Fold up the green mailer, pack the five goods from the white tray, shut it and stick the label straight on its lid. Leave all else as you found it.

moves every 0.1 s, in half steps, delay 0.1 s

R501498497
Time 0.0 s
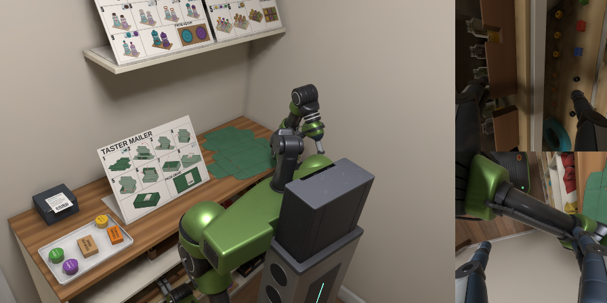C534 R594687534500600500442501581126t500425646i512574647m488574647e581712578 L458845480451554568532584456126t500575645i512426647m488426647e529780382

L507498489
L517496474
L529496459
L534496452
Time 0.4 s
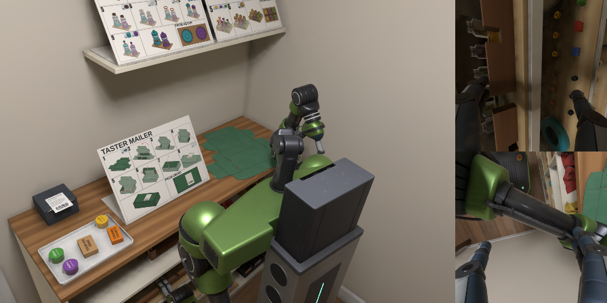C534 R594687534500600499442501581126t500425646i512574647m488574647e581712578 L459844478451554568532584456126t500575645i512426647m488426647e530779380

L545494438
L559492419
L570490403
L577488394
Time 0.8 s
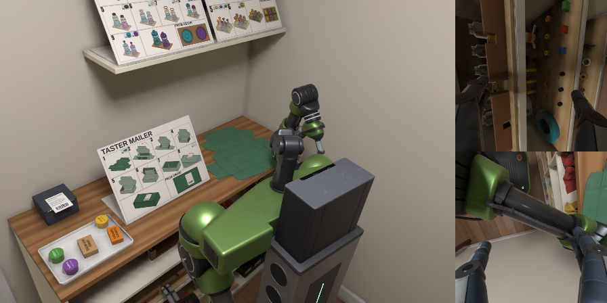C534 R594687534500600499442501581126t500425646i512574647m488574647e581712578 L467844467451554568532584456126t500575645i512426646m488426647e535772372

L564490411
L539492444
R499500498
hold
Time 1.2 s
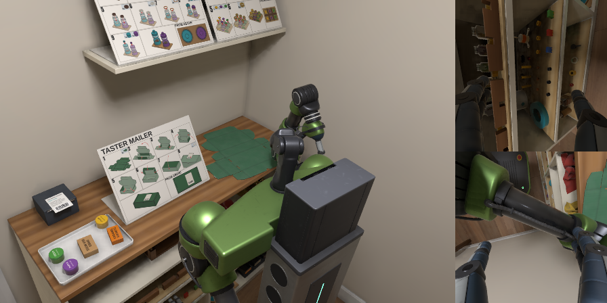C534 R594687534500600499442501581126t500425646i512574647m488574647e581712578 L476842454451554568532584456126t500575645i512426646m488426647e543759362

hold
hold
hold
R501494497 L499496498
R501488497e500490500 L500490500e504490502
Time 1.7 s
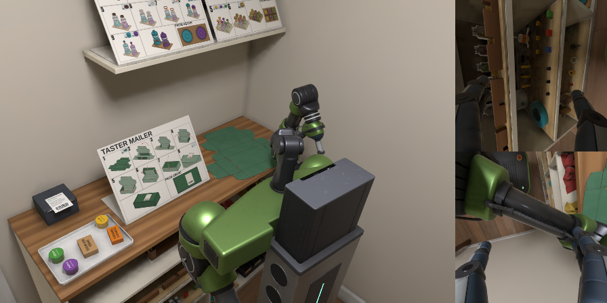C534 R594687534500600499442501581126t500425646i512574647m488574647e581712578 L477842454451554568532584456126t500575645i512426646m488426647e544758361

R501480497e500480500 L502482499e503480501
R499472498e500472500 L502472499e497472499
R498464497e500466500 L499466498e500464500
R499456498e500456500 L499456498e500456500
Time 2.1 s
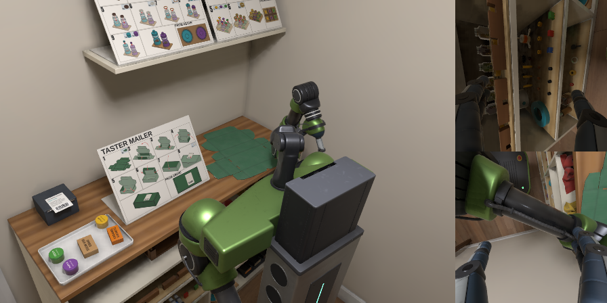C534 R594684534500600499442501581126t500425646i512574647m488574647e581709578 L477839454451554568532584456126t500575645i512426646m488426647e544755361

R501448497e500448500 L499448498e500450500
R501440497e500440500 L500440500e502444499
R501432497e501432502 L500434500e501440497
R501434497e498434501 L500434500e501440497
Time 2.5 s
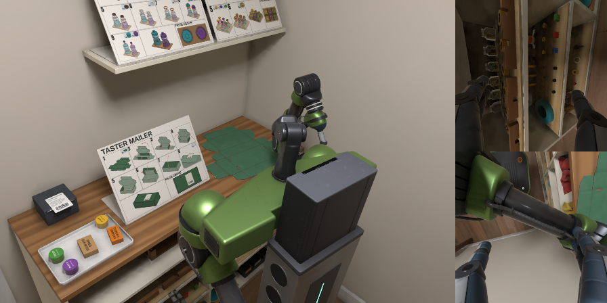C534 R594676534500600499442501581126t500425646i512574647m488574647e581701578 L477830454451554568532584456126t500575645i512426646m488426647e544748361

R499436498e500436500 L501438497e501440497
R499442498e500442500 L501442497e502442499
R499444498e500444500 L501444497e500444500
R501444497e500444500 L500444500e500444500
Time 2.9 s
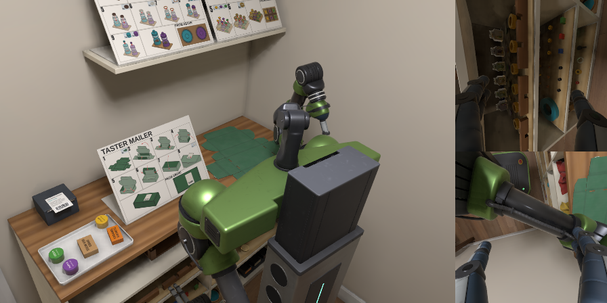C534 R594665534500600499442501581126t500425646i512574647m488574647e581691578 L477820454451554568532584456126t500575645i512426646m488426647e544738361

R500444496e500444500 L500444500e500444500
R500442496e500442500 L500442500e500444500
R501444497e500444500 L501446497e500444500
R499446498e500446500 L501446497e500444500
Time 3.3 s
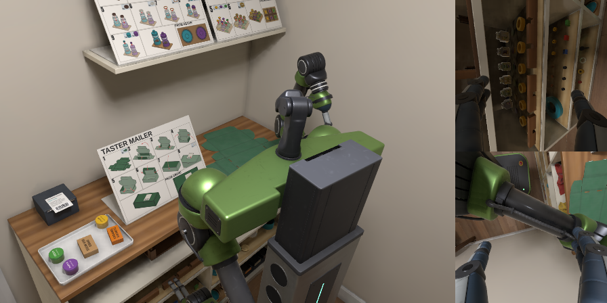C534 R594655534500600499442501581126t500425646i512574647m488574647e581680578 L477810454451554568532584456126t500575645i512426646m488426647e544727361

R499444498e500444500 L501446497e500444500
R499444498e500444500 L499444498e500444500
R501444497e500444500 L499446498e500444500
R501442497e500442500 L500442500e500444500
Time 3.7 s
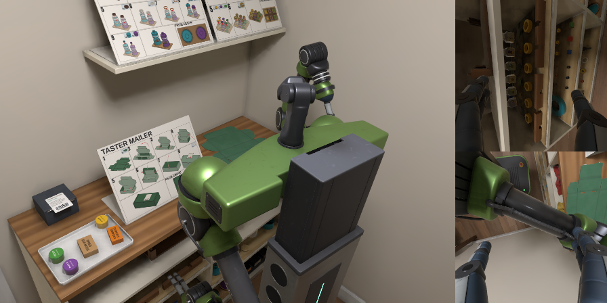C534 R594646534500600499442501581126t500425646i512574647m488574647e581671578 L477801454451554568532584456126t500575645i512426646m488426647e544718361

R501442497e500442500 L500444500e500444500
R501442497e500444500 L500444500e500444500
R500440496e500442500 L499442498e500442500
R500442496e500444500 L499442498e500442500
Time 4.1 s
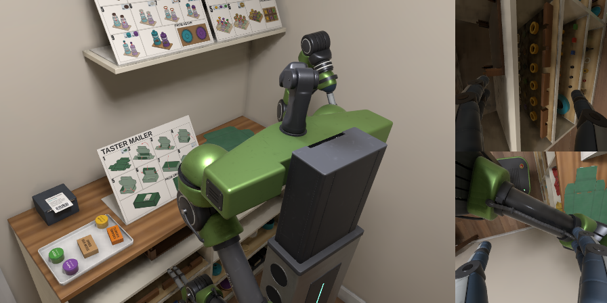C534 R594638534500600499442501581126t500425646i512574647m488574647e581664578 L477793454451554568532584456126t500575645i512426646m488426647e544711361

R498440497e500440500 L501440497e502442499
R499446498e500446500 L501446497e500446500
R499448498e500448500 L501448497e500446500
R501446497e500446500 L500446500e500446500
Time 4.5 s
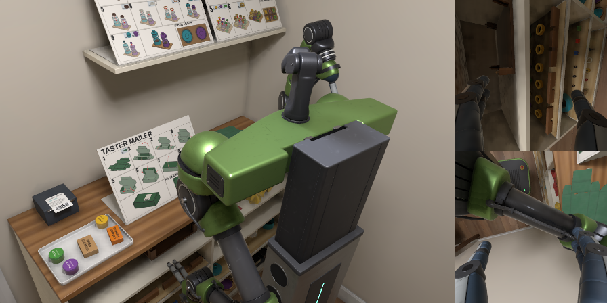C534 R594629534500600499442501581126t500425646i512574647m488574647e581655578 L477784454451554568532584456126t500575645i512426646m488426647e544702361

R501444497e500446500 L500446500e500446500
R501444497e500446500 L500446500e500446500
R501444497e500444500 L499446498e500444500
R501442497e500444500 L499444498e500442500
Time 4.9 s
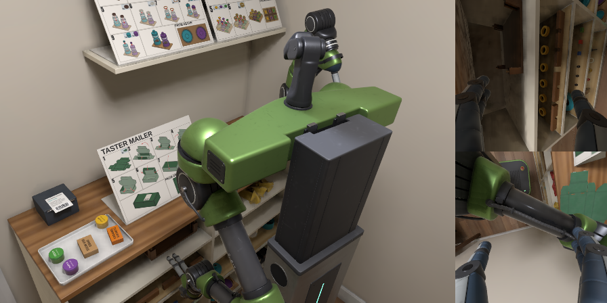C534 R594619534500600499442501581126t500425646i512574647m488574647e581644578 L477774454451554568532584456126t500575645i512426646m488426647e544691361

R500440496e500440500 L501440497e500440500
R498440497e500440500 L501440497e502440499
R498442497e500444500 L501442497e500442500
R499442498e500444500 L499444498e500444500
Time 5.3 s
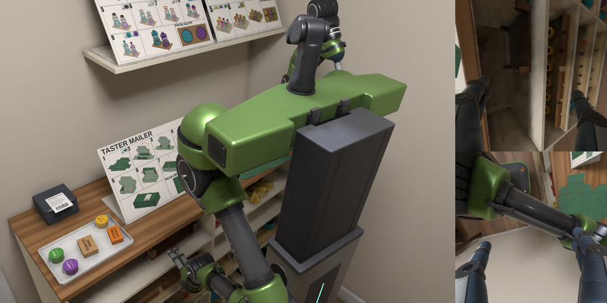C534 R594610534500600499442501581126t500425646i512574647m488574647e581634578 L477765454451554568532584456126t500575645i512426646m488426647e544682361

R501442497e500444500 L499444498e500444500
R501442497e500442500 L500442500e500444500
R501444497e500444500 L499444498e500444500
R500444496e500444500 L501444497e500444500
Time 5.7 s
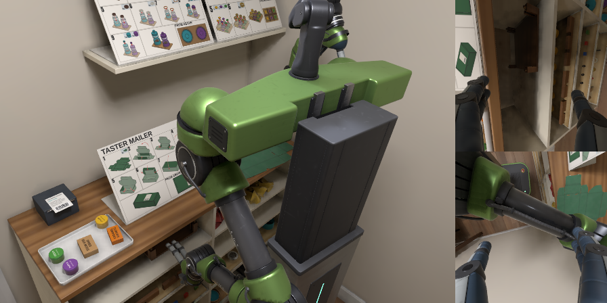C534 R594602534500600499442501581126t500425646i512574647m488574647e581628578 L477757454451554568532584456126t500575645i512426646m488426647e544675361

R500446496e500446500 L501446497e500444500
R500446496e500448500 L501446497e500444500
R499450498e500452500 L499452498e499446503
R499456498e499458498 L499458498e498452504
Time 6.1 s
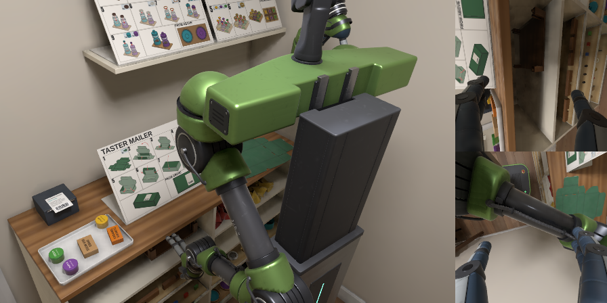C534 R594592534500600499442501581126t500425646i512574647m488574647e581617578 L477747454451554568532584456126t500575645i512426646m488426647e544664361

R501464497e499466498 L500466500e499462503
R501474497 L500474500e498472501
R501482497 L500482500
hold
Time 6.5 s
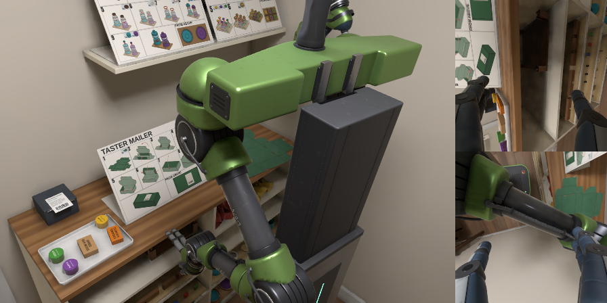C534 R594588534500600499442501581126t500425646i512574647m488574647e581612578 L477743454451554568532584456126t500575645i512426646m488426647e544658361

hold
hold
hold
R497510495485500498500t500503500i500497500m500497500 L502486503499502498500t500497500i500504500m500504500
R494522494468500493500t500511500i500489500m500489500 L502472511497506499500t500488500i500512500m500512500
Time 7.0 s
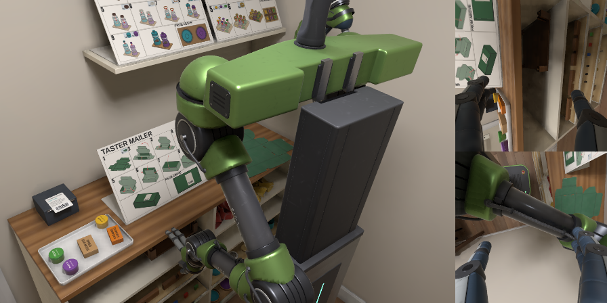C534 R594587534500600499442501581126t500425646i512574647m488574647e581612578 L477742454451554568532584456126t500575645i512426646m488426647e543658361

R490536492444498489500t500512500i500488500m500488500 L503456524496510498500t500488500i500512500m500512500
R487542489425498484500t500511500i500489500m500489500 L501446537493514497500t500489500i500511500m500511500
R485544486414498481500t500510499i500490499m500490499 L497440550493514497500t500489500i500511500m500511500
R485538486410498477500t500502500i500498500m500498500 L495442559493514497500t500497500i500502500m500502500
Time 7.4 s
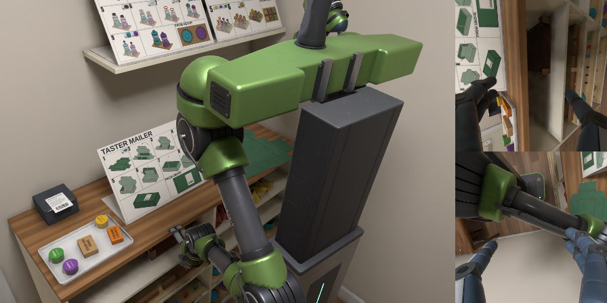C534 R593592532505597474442524578107t500437646i512561647m488561647e578627574 L477737457455556569531583453107t500563646i512438647m488439647e537659357

R486530488409496475500t500513501i500490501m500490501 L495448566493512497500t500486501i500510501m500510501
R486520488409496472500t500504500i500496500m500496500 L492456570496510498500t500496500i500503500m500503500
R484512493410494470500t500512500i500490500m500490500 L491462575497508499500t500489500i500509500m500509500
R481504500411494467500t500499499i500500499m500500499 L489466576497508499500t500502499i500500499m500500499
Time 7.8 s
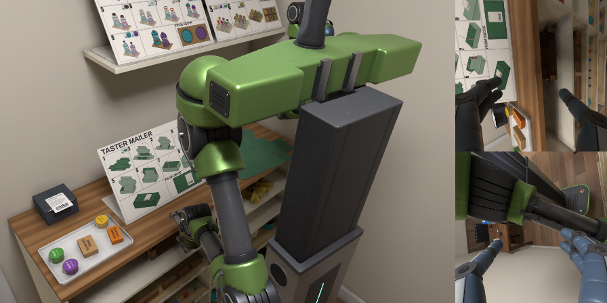C534 R591597529519565427448570549088t500447646i512552647m488552647e575659556 L476727469461560570528580447087t500552646i512447647m488448647e524668361

R477498509411494464500 L490468578
R475494517411492464500 L489472579500506500500
R472492528413492463500 L489474579500504500500
R468492536412490462500 L489474579
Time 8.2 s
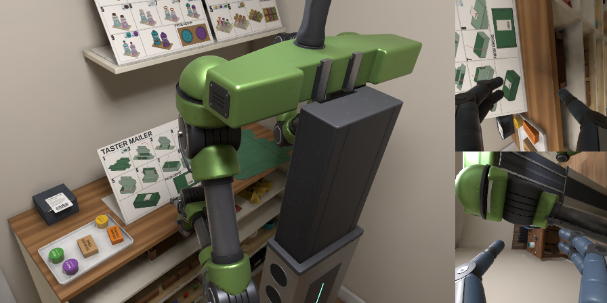C534 R587596531531517407463593505088t500447646i512552647m488552647e576677536 L475723482464561571527580446089t500553646i512447647m488448647e517678372

R461494549414490461500 L490472578500502500500
R455498557414488461500 L488472577500502500500
R448504568414488458500 L488470577
R441510577414488458500 L488470577
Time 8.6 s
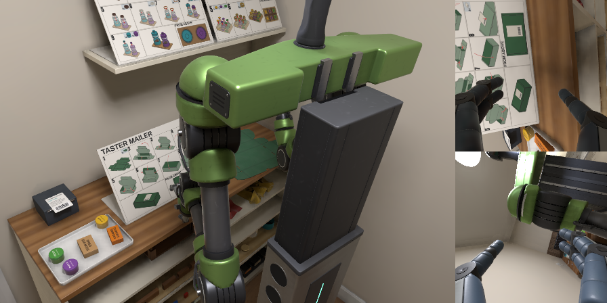C534 R581594539535465413485590458089t500446645i512553646m488553646e580687516 L473719495464561571526580445089t500554646i512447646m488447646e511685385

R434522585416486457500 L488468577
R430532590416486457500 L488466577503502501500
R424544596415486455500 L489466576
R419556599415486455500 L488462574
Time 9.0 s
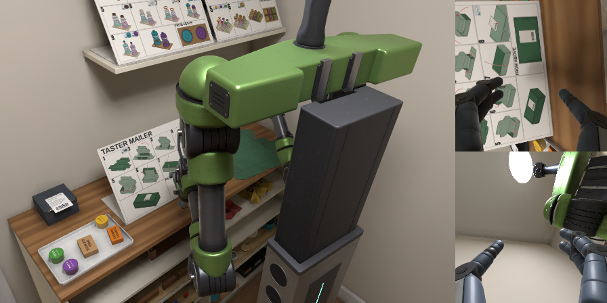C534 R572596552528427438506566425089t500446645i512553646m488553646e583691503 L471714506465561571526580445089t500554646i512447646m488447646e507689396

R415572599417484454500 L487462573502500499500
R412586599417484454500 L487458573
R408600596417484454500 L487456573
R408612592418484451500 L488456570503500501500
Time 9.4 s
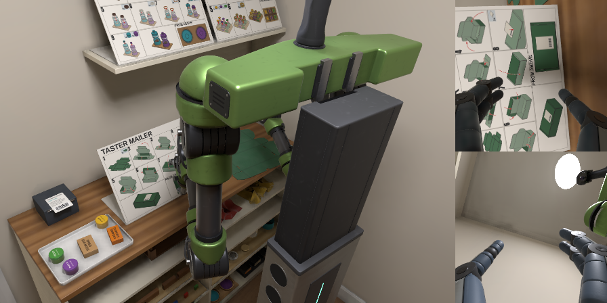C534 R558605570510402481524521405089t500446645i512553646m488553646e589693489 L469708518465560572526580446089t500554646i512447646m488447646e503692410

R408626585418484451500 L490460557
R410636576418484451500 L493468544
R417638563423484453500 L495478526
R426636551428484457500
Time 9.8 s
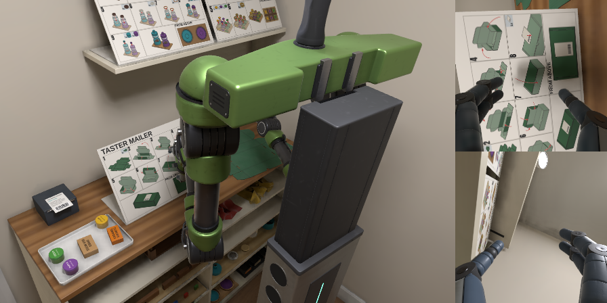C534 R542625586484405526531470410089t500446645i512553646m488553646e593693479 L467702529465559573525581447089t500554646i512447646m488447646e500693422

R431638541430486456500
R434648534427486455500
R440658524422488451500
R444664512419486450500
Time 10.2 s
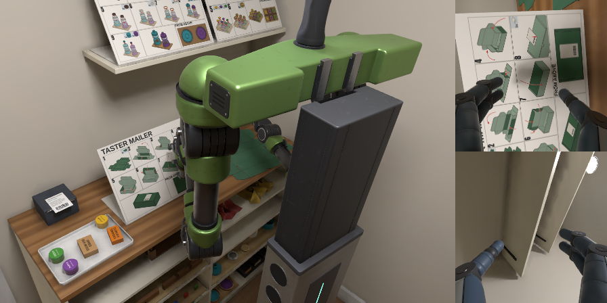C534 R530649594459429558526431433089t500446645i512553646m488553646e596692475 L467701531465559573525581447089t500554646i512447646m488447646e500693425

R455660499418486449500
R464652486418486449500
R476640472419486446500
R487626459419486446500
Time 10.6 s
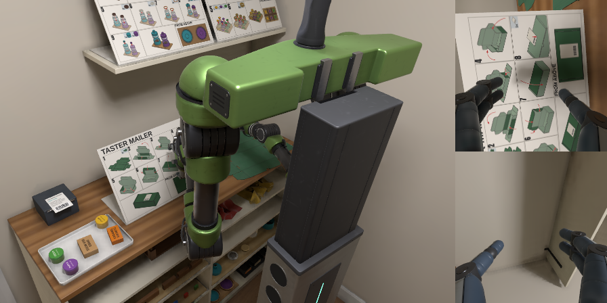C534 R520679596439480577503403477089t500446645i512553646m488553646e595692476 L466701531465559573525581447089t500554646i512447646m488447646e500693425

R501606446419488446500
R513582436419488446500
R523556433425490449500
R525530436439492457500
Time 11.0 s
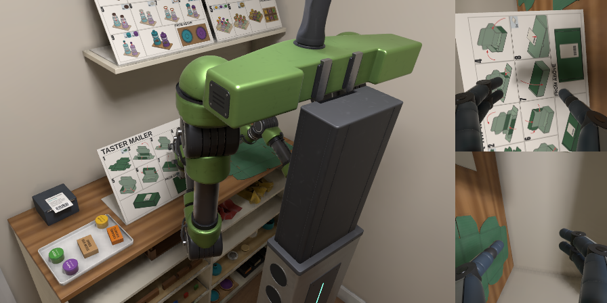C534 R520698588436533570474406520089t500446645i512553646m488553646e591693484 L466701531465559573525581447089t500554646i512447646m488447646e500693425

R523514452456494468500
R515504470
hold
R503498493
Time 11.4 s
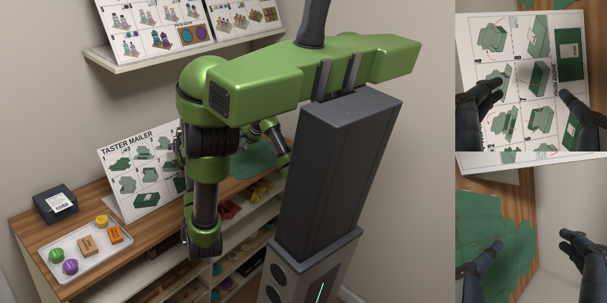C534 R524701580442558557458418540089t500446645i512553646m488553646e588693489 L466701531465559573525581447089t500554646i512447646m488447646e500693425

hold
hold
hold
hold
R501498497 L501498497
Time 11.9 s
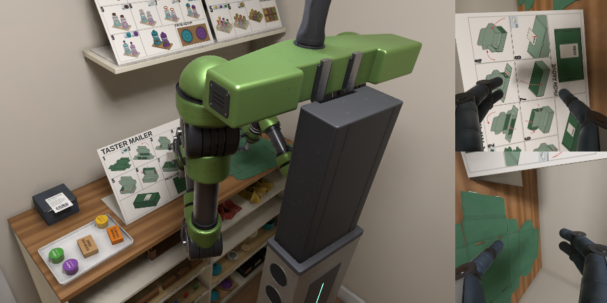C534 R524701580442559556458419541089t500446645i512553646m488553646e588693489 L466701531465559573525581447089t500554646i512447646m488447646e500693425

L502498496
hold
hold
R501498497
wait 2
B500498501
B500491502
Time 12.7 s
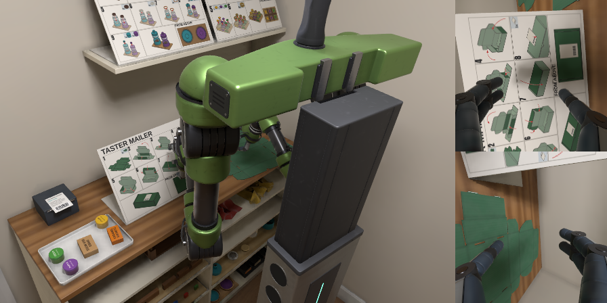C534 R524701580442559556458419541089t500446645i512553646m488553646e588693489 L467701530465559573525581447089t500554646i512447646m488447646e500693425

B500481505
B500472507
B499463509
B499454511
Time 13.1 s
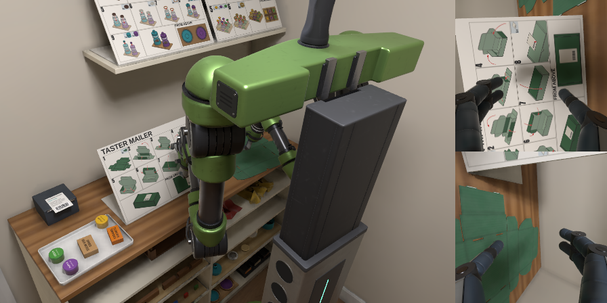C534 R527701583441559556457419540089t500446645i512553646m488553646e593693494 L470701533464559572526581447089t500554646i512447646m488447646e506693428

B500447514
B500443515
B500439516
B500437516
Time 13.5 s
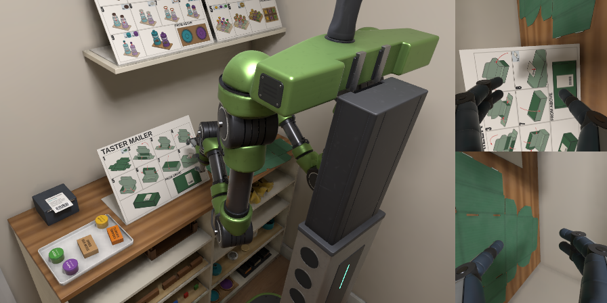C534 R540701595439559553456419538089t500446645i512553646m488553646e609693508 L486701543461559571528581448089t500554646i512447646m488447646e524693439

R502498499 B500435517
B500436516
B500438516
B499442515
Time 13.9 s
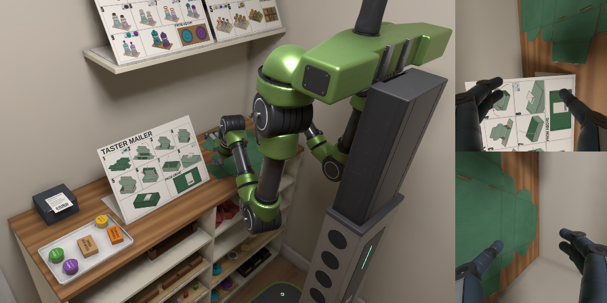C534 R555701611436559550454419536089t500446645i512553646m488553646e628693527 L503701556458559569531581450089t500554646i512447646m488447646e547693454

B499446514
B500453512
B500460510
B500469508
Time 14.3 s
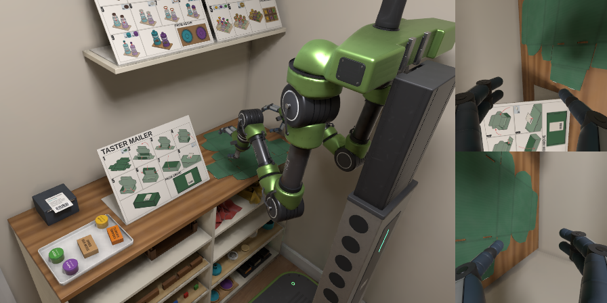C534 R567701625434559547453419534089t500446645i512553646m488553646e643693544 L518701568454559567533581451089t500554646i512447646m488447646e565693467

B500478506
B500488503
hold
hold
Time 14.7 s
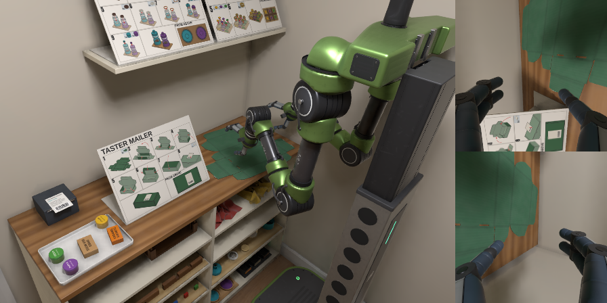C534 R572701631433559546452419533089t500446645i512553646m488553646e649693552 L523701573453559566534581451089t500554646i512447646m488447646e573693473

hold
hold
hold
R503520524497500495500 L480520528495508499500
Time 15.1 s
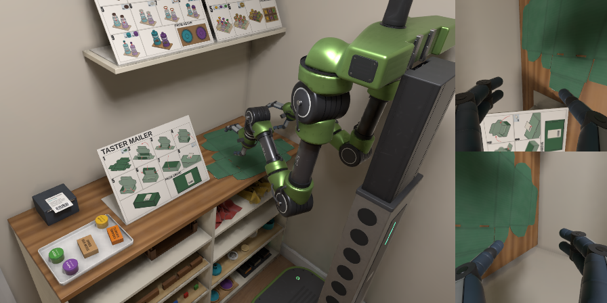C534 R571701630434559546452419533089t500446645i512553646m488553646e649693552 L523701572453559566534581452089t500554646i512447646m488447646e573693473

R500542544492500491500 L454542553490516494500
R498558559490502487500 L435558574486522492500
R498566567489502486500 L425566582483524491500
R499568568491502485500 L426566583483526491500
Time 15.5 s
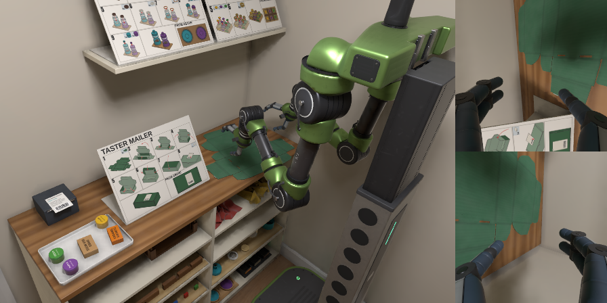C534 R571706636436563544449422536089t500446645i512553646m488553646e647692556 L518706579459563566532578446089t500554646i512447646m488447646e569692481

R500566567491502485500 L428566582483526491500
R502566566491502485500 L430564581484526493500
R498568564489502486500 L433566579484524493500
R494572552489502486500 L447570564486518492500
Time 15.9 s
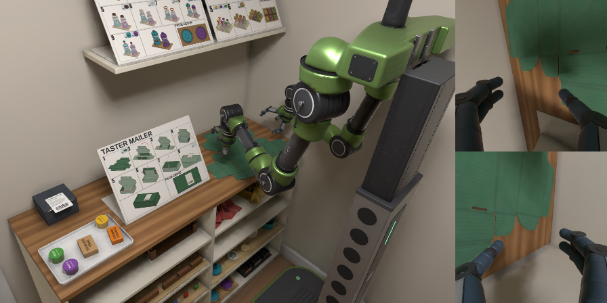C534 R571718647442570541443429541089t500446645i512553646m488553646e641691564 L506718593472571565527571435089t500554646i512447646m488447646e559688496

R490574538493500488500 L464574542487510494500
R491564520495500491500 L483564522
R494548506 L495548508
R497528490 L507526500
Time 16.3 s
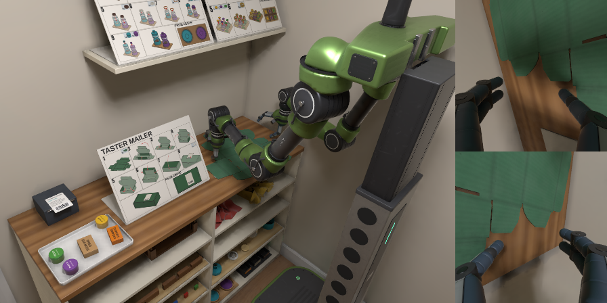C534 R570730655447576538438435544089t500446645i512553646m488553646e637689571 L499730602480576561524565427089t500554646i512447646m488447646e552682507

R498512480 L518512494500498500500
R500504469500496500500t500499500 L527506475500496500500
R504502460500494500500 L531504454500492500500t500502500
R509502453500490500500t500496500 L532502437500490500500
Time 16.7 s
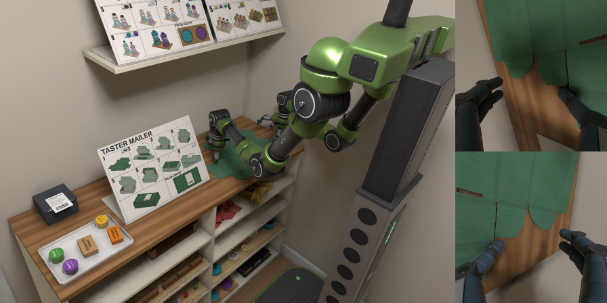C534 R569733652447577537437436544087t500449646i512553646m488553646e638689569 L501733601479577561525564427086t500551646i512447646m488447646e554684505

R512502449500490500500 L533502427500490500500t500505499
R513502448500490500500t500494499 L534502424500490500500t500506499
R513502448500490500500 L534502424500490500500
R512502449498488501500t500493499 L534502424500488500500t500506500
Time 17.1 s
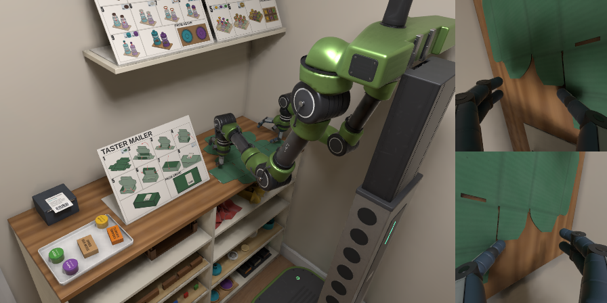C534 R571733645446577534435436540087t500449646i512553646m488553646e641691563 L506733590476577559528564429087t500551645i512447646m488447646e560688494

R512502449498488501500 L533502427500488500500t500507500
R512502453498490501500t500493500 L530502433500490500500
R510502459500492500500t500493500 L528504441500492500500t500508499
R510504462500494500500t500493499 L525504448500492500500
